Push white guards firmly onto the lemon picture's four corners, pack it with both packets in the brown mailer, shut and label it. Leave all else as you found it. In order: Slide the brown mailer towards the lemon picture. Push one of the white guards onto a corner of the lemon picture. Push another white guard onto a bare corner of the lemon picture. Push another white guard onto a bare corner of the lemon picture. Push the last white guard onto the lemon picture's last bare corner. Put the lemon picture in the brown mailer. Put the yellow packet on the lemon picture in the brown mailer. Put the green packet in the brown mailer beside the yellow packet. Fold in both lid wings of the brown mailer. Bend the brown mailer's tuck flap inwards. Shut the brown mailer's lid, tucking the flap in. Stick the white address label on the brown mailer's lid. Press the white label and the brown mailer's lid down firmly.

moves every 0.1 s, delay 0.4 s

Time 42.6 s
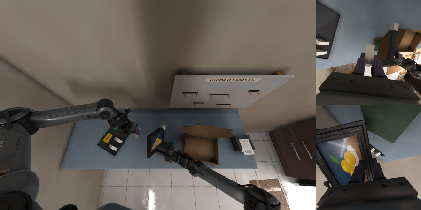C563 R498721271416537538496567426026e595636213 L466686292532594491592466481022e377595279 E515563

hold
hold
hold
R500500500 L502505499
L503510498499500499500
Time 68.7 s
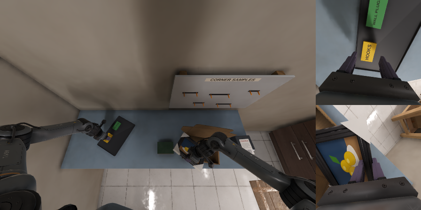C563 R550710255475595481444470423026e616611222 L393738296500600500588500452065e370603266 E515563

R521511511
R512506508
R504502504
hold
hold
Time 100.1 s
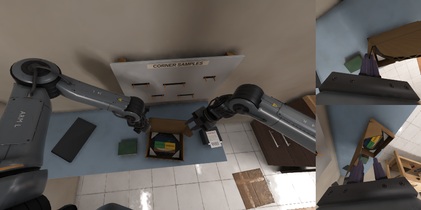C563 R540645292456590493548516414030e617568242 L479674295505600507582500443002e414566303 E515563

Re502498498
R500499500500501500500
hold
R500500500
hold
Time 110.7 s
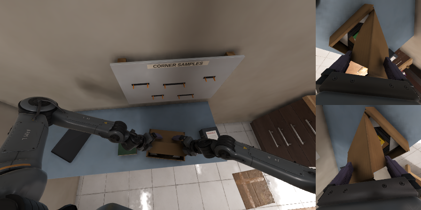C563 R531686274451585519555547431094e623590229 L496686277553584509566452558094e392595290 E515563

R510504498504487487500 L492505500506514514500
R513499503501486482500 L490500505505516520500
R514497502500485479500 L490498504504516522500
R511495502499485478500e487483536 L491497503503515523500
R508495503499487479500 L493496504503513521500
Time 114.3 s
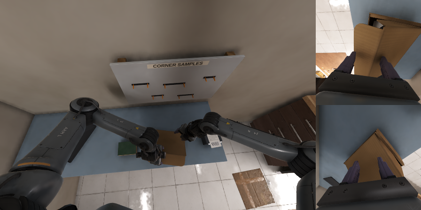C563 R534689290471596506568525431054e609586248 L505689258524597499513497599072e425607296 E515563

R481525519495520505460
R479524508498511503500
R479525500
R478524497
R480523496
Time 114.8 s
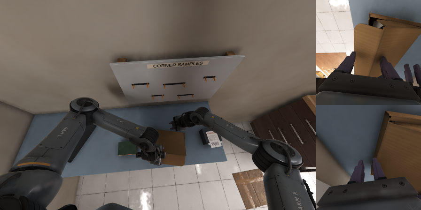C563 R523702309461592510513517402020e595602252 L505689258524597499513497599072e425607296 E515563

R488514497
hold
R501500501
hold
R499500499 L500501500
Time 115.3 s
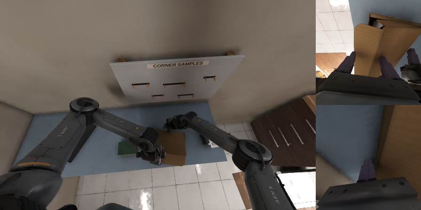C563 R512714309460591512506516401000e583612253 L505689258524597499513497599072e425607296 E515563

R499500496e502497501 L500502500502499500500
R499500494 L500503500504499500500
R499500493 L500505501507499499500
R499501492 L500507502509499498500
L500510503512499498500
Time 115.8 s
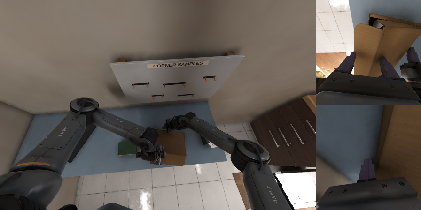C563 R511716309461591512506516401000e582613253 L505689258524597499513497599072e425607296 E515563

L500511506515500499500
R499500499500500500500 L501512509514500499500
L501512511510500499500
L501511512e501496502
R499500499500500500500 L501511514e499492505
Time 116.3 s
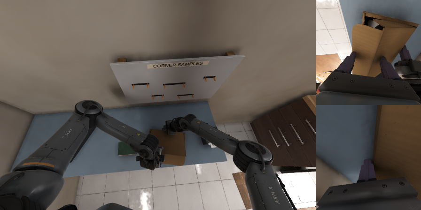C563 R511716306461591512506516401000e584612253 L505693259527595517511479597072e427610294 E515563

L501511512501500500500e498494503
L501511509
L500507505501500500500
L500503504
hold
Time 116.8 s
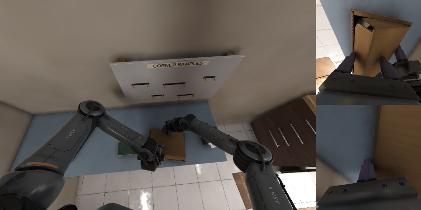C563 R511716306461591513506516402000e584612253 L506699265528592528511468594072e429610294 E515563

hold
L500505500503500500500
L499509498504500500500
L499509496500500500500
L499508496493500501500
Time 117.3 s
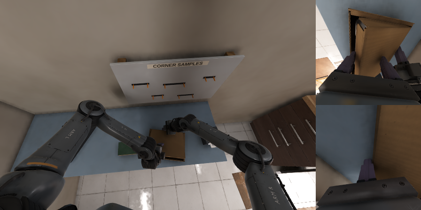C563 R511716306461591513506516402000e584613253 L506701266528592529510467594072e429610294 E515563

L499507496488500501500
L499505497487500501521
L500503498488500501500
L500503499489500502500
L500502500489500502500
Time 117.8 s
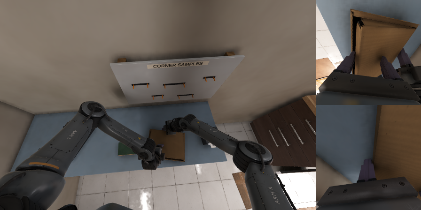C563 R511716306461591513506516402000e584613253 L506705265527593526511470595073e429611293 E515563

L500501500489500501500
L500502500490500501500e498495503
L500503499490500501500
L500505499490500501500
L500507499491500501500
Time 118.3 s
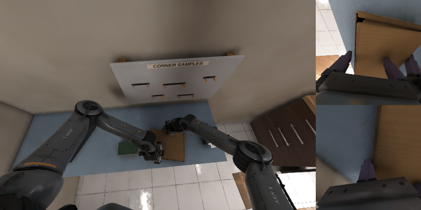C563 R511716306461591513506516402000e584613253 L505706264525596509511488599094e426610294 E515563

L500508499492500501500
L500509499494500500500
L500506499
L500504499498500500500
hold
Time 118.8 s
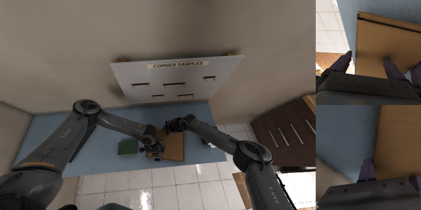C563 R511716306461591513506516401000e584613253 L505708264523597491511506599094e425609295 E515563

hold
R502487502 L500493499
R506475504501500500525 L499483500498500500460
R517473501505501499500 L497479506500500500460
R529480492510502498500 L493483510501500500460
R541487481514502497500 L490488514502500500500
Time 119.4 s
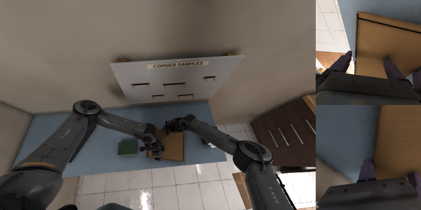C563 R511716306461591513506516402000e584613253 L505709264523597489511509599093e425610294 E515563

R549490476518503496500e555491456 L487491518503500500500e486486504
R553492475520503496500e552490449 L486492520504500499460e484486504
R554493475520503496500e545492444 L486492520504501499460
R554496474519503496500e537493443 L485493520504501500460
R554498475518503496500e529493445 L486493519503500500460
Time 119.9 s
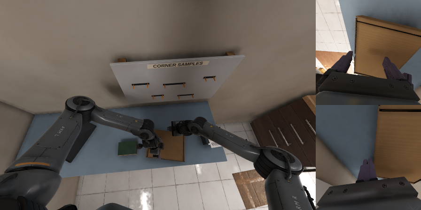C563 R520705304463590523505527404001e601607244 L503701267523597489511509599089e421604296 E515563

R555500475518503496500e522494448 L491496512502499500460
R555502476517503497500 L497499504501500500468
R557505475516503497500
R557506476516502496500
R555506476516502496500
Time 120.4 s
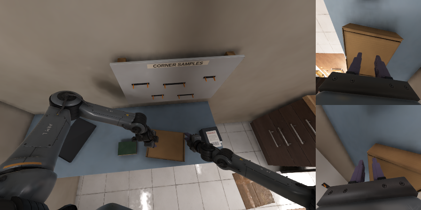C563 R552701289473577558503561421025e624602215 L495696280524597496511501599032e412597298 E515563

R555506476515503497500e500504480
R554506475515503497500e497508486
R551505477515502496500
R531503485509501498500
hold
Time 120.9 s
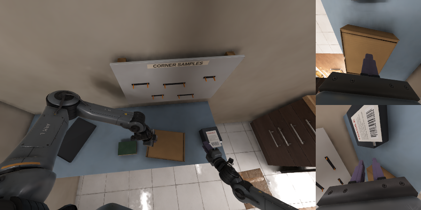C563 R582703276481558579504581442025e629601194 L494696281524597497511500599000e411597298 E515563

hold
hold
R500501500
hold
R500502505
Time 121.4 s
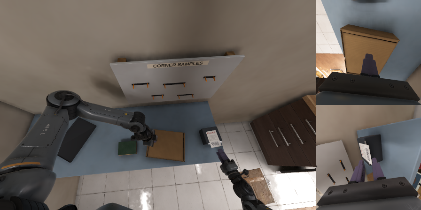C563 R602705266485542589507591458025e628604189 L494696280524597497511500599000e411597298 E515563

R501506513
R501508519500501499500
R501508520
R500508516
R499506513
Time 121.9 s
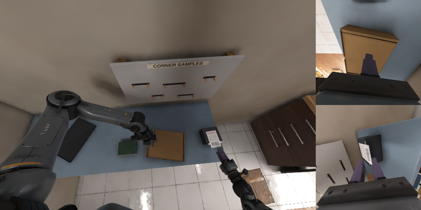C563 R602705266485542589506591458025e628605189 L494696280524597497511500599000e411597297 E515563

R499504510
hold
hold
R499500499500500500475
hold
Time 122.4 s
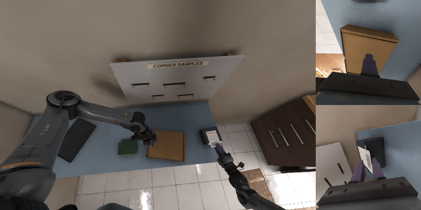C563 R602709276486542590507591458025e625610194 L494696280524597497511500599000e411597297 E515563

hold
hold
hold
hold
L500500500
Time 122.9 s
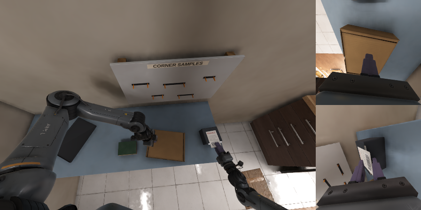C563 R602710277487542590507591458025e625610195 L494696280524597497511500599000e411597297 E515563

hold
hold
hold
R501499498
R501491498
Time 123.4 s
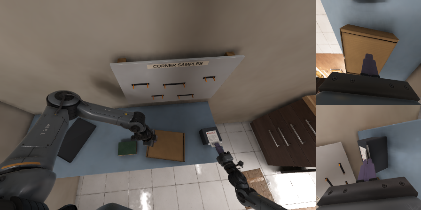C563 R602708278486540590506591460000e625610194 L494696281524597497511500599000e411597297 E515563

R501482498
R500479498
R497475500e510479494
R492473501500498500500e509479494
R478476502500490500500e507483495
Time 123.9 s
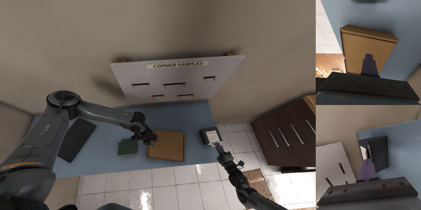C563 R602707278486541590507591459000e626608194 L494696281524597497511500599000e411597297 E515563

R461482502500482500500e505487500
R449486502500477500500e504489505
R445489501499476499500e502492509
R444490501499476499500e501495513
R443492501499475499500e500496518
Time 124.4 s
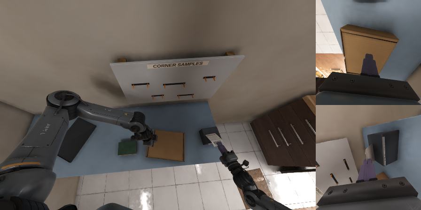C563 R598694277481543589510590459000e631597190 L494696280524597497511500599000e411597297 E515563

R443494500499475499500e497500525
R444496500499475500500
R444499500499475500500
R444501500499475499500
R445503499499475499500
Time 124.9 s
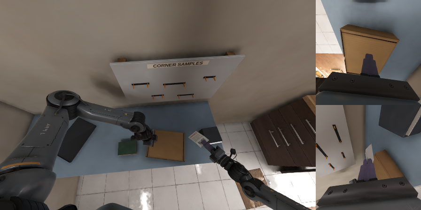C563 R568687278446544571528590466000e632593196 L494696280524597497511500599000e411597298 E515563

R445504499499475499500e479506549
R446505498499476499500e474505552
R450505499499477499500
R470503499499486500500
R490500500500495500500
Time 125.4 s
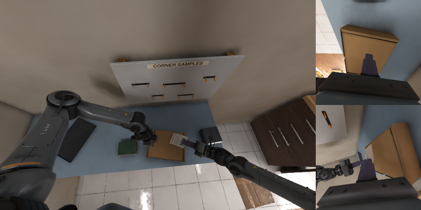C563 R537687278420546538542589482000e627596215 L494696280524597497511500599000e411597298 E515563

hold
R501500500
R501502500 L500500500
R503510499499501500500 L505502499
R505518499 L510505498
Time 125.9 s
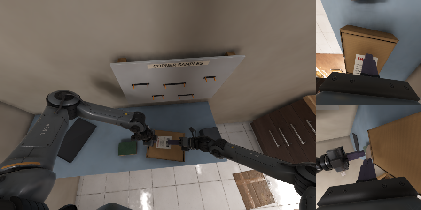C563 R517689277412547511546588495000e616598234 L494696281524597497511500599000e411597298 E515563

R508521499 L512507498
R510520499 L512506498
R510519498 L512506499
R509519499 L512506499
R508518499 L512507498
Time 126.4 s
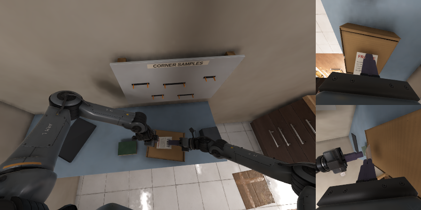C563 R518693277412547511547588494000e615600234 L496697280524597497511500599000e413598298 E515563

R507516500 L511508498
R504510499 L509512499
L507515499
L505516500
R500500500 L504515500
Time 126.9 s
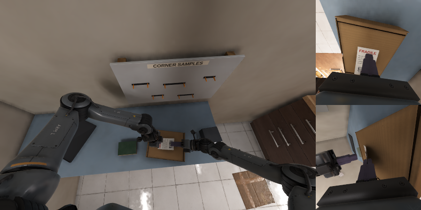C563 R523703277412547511546588494000e612606233 L503701279524597497511500599000e420601298 E515563

L502512500
L500509499
hold
L499503500
hold
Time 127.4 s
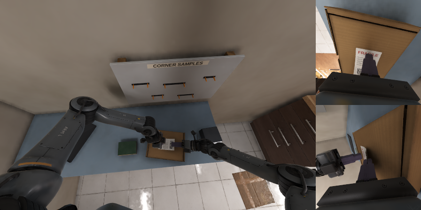C563 R524706276412547511547588494000e612608233 L506708279524597497511500599000e425606296 E515563

hold
R500500500500500500513
hold
hold
hold
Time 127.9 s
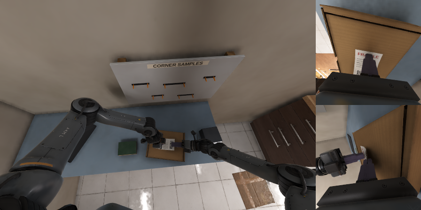C563 R524706276412547511547588494000e612608233 L507710279524597497512500599000e425607295 E515563

hold
hold
R507498499
R520494497
R530494496 L501499500
R532497496 L503492500e504494503
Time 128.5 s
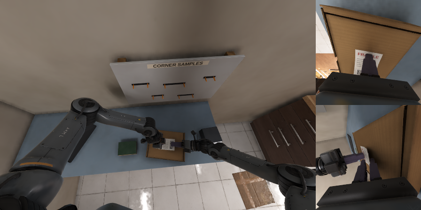C563 R524706277412547511547588494013e612608233 L507710279524597497512500599000e425607295 E515563

R527501497e508498489 L514488498e513494504
R520505498 L528492497e526500501
R513509498 L539498495e537505498
R506511499 L543500494e541506495
R500509500 L537501496e535505494
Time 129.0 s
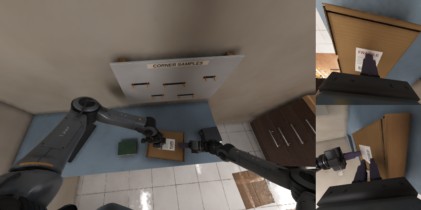C563 R537704275412547511547588494013e616604229 L508708279524597497511500599000e426606296 E515563

L524504497e524504494
L512508498
L505510499
L496508501
L485504502
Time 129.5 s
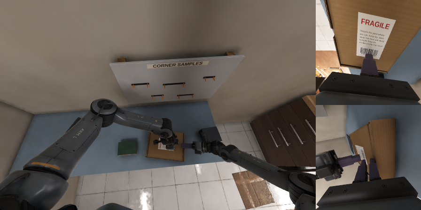C563 R541708274412546511546589495011e616606227 L528707276524597497511500599000e443608295 E515563

L477503503
L472503503
L471503503
L472503503
L473503503e481495504
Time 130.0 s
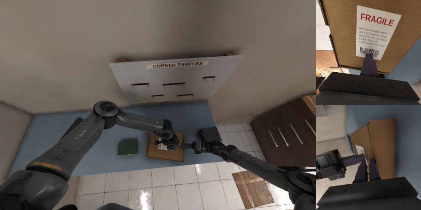C563 R541708274412546511546589495011e616607227 L528710276525597497511500599000e445610293 E515563

L472503503
L472503503
L474503502
L478503501
L486503501
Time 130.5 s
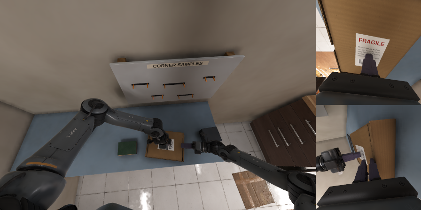C563 R541708275412546511546589495011e616607227 L517710278526597497512500599000e434608295 E515563

L493503500
hold
hold
R501491499 L497489500
R501477499 L496474500500500501540
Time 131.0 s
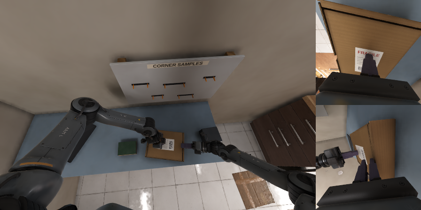C563 R541708275412546511546589495011e616606227 L507710279525597497512500599000e425607296 E515563

R505468501 L494462502500500500540e489477509
R510466500500500500540 L485459503500500500540
R516465498499500500540 L473456504500500500540
R522465497499500500540e518476479 L465454503500500500540
R525464498500499500540 L462453504500500500540
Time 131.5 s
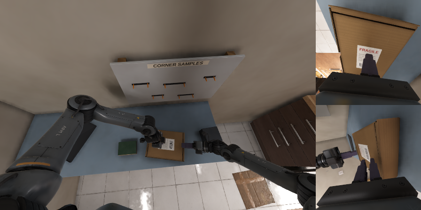C563 R541703274412547511546588494013e619603226 L506704279524597497512500599000e424604297 E515563

R526464497500499500540 L464456504499500501540
R526463497500500501540 L477473502499500501540
R525466497500500501537 L493491500500501500540
R516479498 L500500499500501500540
L500501500500500500532
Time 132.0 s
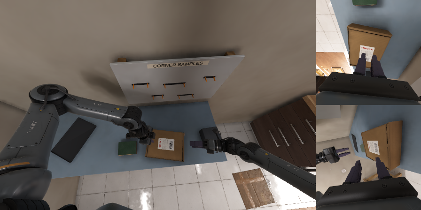C563 R551684273413547511547588494043e628589217 L491680281525597498511499599019e406588299 E515563

R499501500
hold
hold
hold
hold
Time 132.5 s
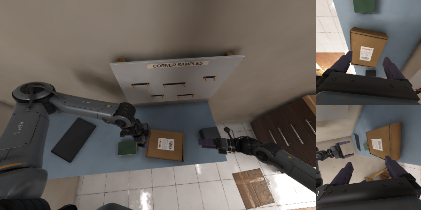C563 R561670272412547511546588494094e633580208 L485673281524597497512500599094e399584297 E515563

R500500500
hold
hold
hold
hold
